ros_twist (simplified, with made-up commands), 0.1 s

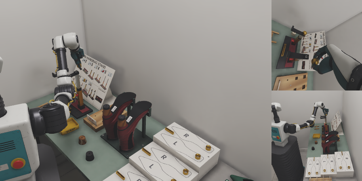R 640 -410 362, -6 -21 -98, 99 -13 -4, 18, tips 15 30 124, 24 63 125, 6 64 125, -10 43 56, -22 42 51. Base. Camera -857 -166 1076, 79 -33 -52, -39 -92 0

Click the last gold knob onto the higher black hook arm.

twist: {linear: {x: 0.047, y: 0.050, z: 0.000}, angular: {x: 0.18, y: -0.14, z: -0.17}}
gripper: {position: 0.004}
thumb: {thumb_x: 0.000, thumb_y: 0.000, thumb_z: 0.000}
index: {index_x: 0.000, index_y: 0.000, index_z: 0.000}
middle: {middle_x: 0.000, middle_y: 0.000, middle_z: 0.000}
ring: {ring_x: 0.000, ring_y: 0.000, ring_z: 0.000}
little: {little_x: 0.000, little_y: 0.000, little_z: 0.000}
cmd_vel: {linear: {x: 0.000, y: 0.000}, angular: {z: 0.00}}
